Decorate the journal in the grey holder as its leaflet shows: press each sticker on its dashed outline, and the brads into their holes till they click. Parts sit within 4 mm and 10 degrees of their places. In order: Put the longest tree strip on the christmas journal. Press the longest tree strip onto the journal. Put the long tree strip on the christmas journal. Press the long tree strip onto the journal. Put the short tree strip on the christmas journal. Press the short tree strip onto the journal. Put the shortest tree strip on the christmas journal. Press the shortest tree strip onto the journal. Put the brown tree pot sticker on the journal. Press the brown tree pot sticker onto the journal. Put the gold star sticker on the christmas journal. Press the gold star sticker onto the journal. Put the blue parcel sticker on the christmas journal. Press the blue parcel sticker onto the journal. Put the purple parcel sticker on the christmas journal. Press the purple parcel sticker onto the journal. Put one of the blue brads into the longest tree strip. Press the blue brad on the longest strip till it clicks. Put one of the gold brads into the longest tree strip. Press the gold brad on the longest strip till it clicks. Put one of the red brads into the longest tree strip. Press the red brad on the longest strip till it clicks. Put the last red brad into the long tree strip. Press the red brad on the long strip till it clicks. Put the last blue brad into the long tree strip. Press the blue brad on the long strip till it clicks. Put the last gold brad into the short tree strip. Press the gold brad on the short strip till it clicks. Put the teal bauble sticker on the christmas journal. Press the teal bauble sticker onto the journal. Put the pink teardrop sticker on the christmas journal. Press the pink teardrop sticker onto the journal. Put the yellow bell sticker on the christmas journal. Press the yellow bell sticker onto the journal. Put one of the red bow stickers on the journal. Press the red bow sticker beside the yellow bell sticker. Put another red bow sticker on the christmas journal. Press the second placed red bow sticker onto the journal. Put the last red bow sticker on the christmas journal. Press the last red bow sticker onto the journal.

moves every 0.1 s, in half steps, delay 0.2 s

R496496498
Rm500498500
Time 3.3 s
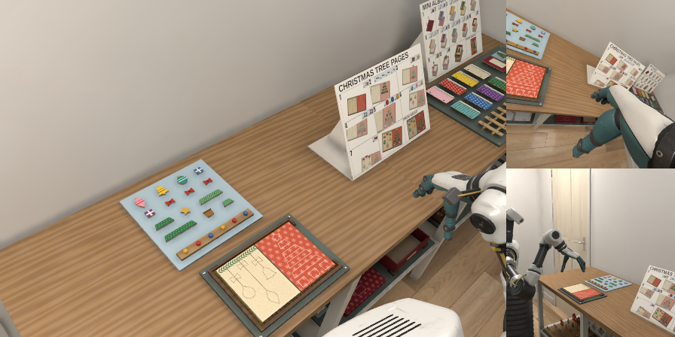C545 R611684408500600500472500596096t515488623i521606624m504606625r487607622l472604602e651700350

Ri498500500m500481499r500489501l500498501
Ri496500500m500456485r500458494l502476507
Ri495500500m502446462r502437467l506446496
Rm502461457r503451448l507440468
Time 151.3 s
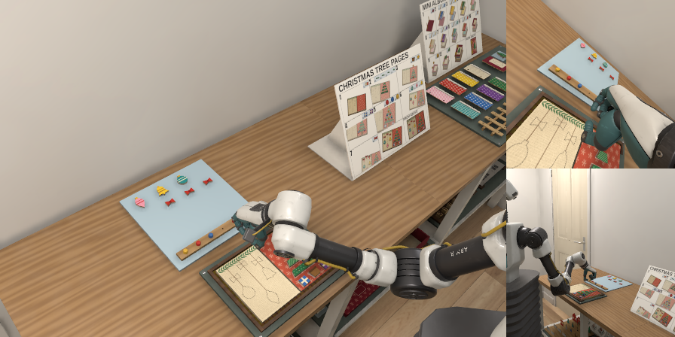C545 R513735422502600498434503575011t517529606i518565607m506544574r490540566l479539559e605713387

R398506518502500504500
R422520512
R456526509503500502500
R483524503
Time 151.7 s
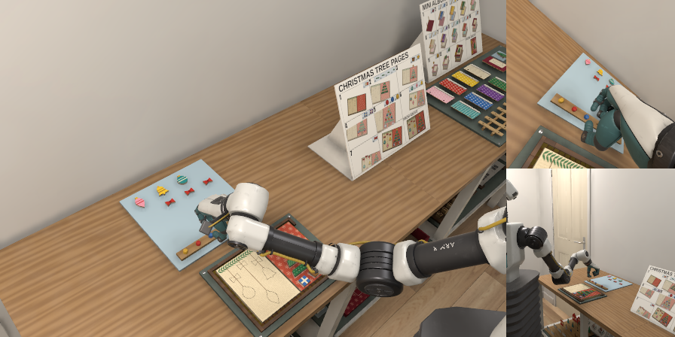C545 R489737426501600499433502574011t517529606i518565607m506544574r490540566l479539559e580703383

R497516501
R503508499
R503502499
hold
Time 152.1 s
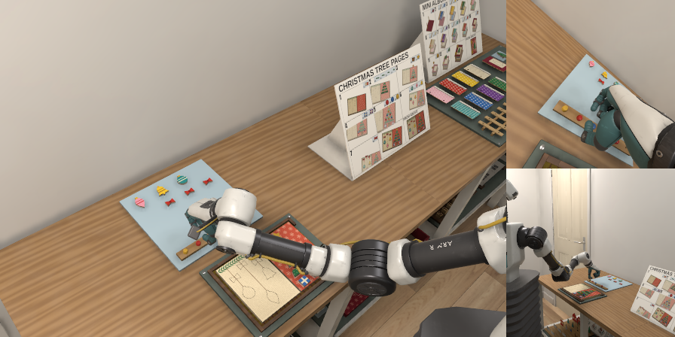C545 R487740427501600500433501574011t517529606i518565607m506544574r490540566l479539559e578702382

hold
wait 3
R504494498
hold
hold
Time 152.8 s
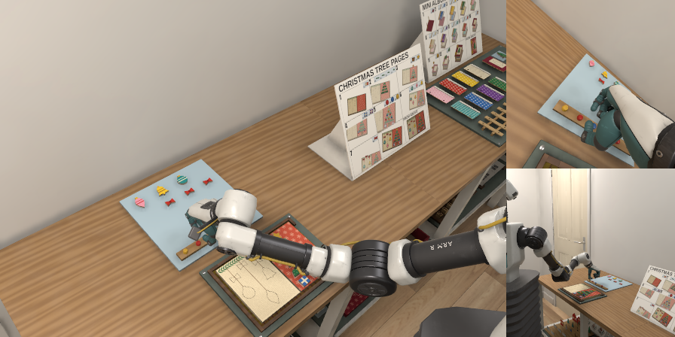C545 R487741427500600500433500575011t517529606i518565607m506544574r490540566l479539559e579702382

R503496499
hold
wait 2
R496506492
R491518489
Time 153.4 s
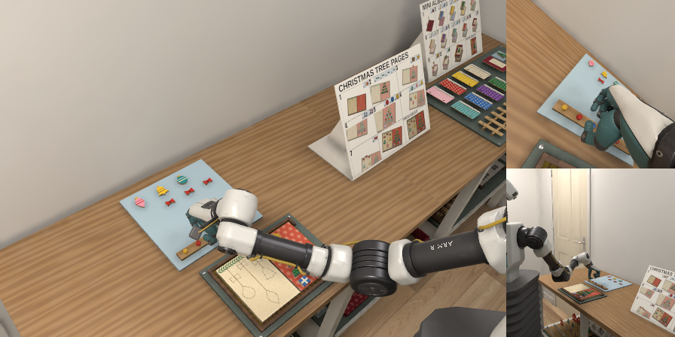C545 R487741427500600500433500575011t517529606i518565607m506544574r490540566l479539559e579702382

R491524489
R496524492
R501520496
R502516497
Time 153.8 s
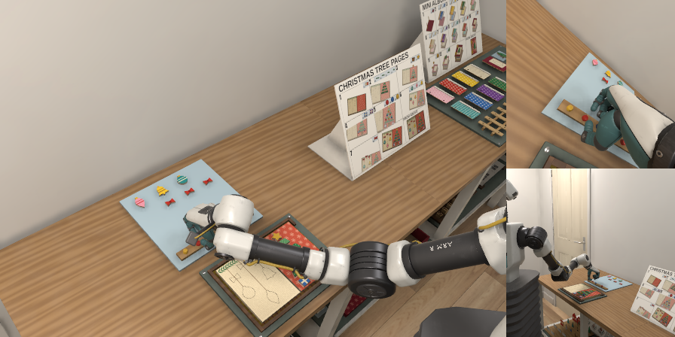C545 R485745425501600500433500574011t517529606i518565607m506544574r490540566l479539559e578702381

hold
R501500498
hold
R501496498t500503500i500495500
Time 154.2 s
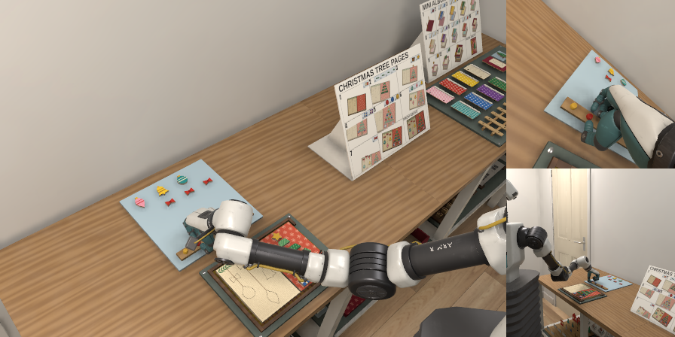C545 R485748425500600500433500575011t517529606i518565607m506544574r490540566l479539559e578702380

hold
Rt500503500i500495500
Rt500503500i500495500
Ri500495500
Rt500503500i500495500
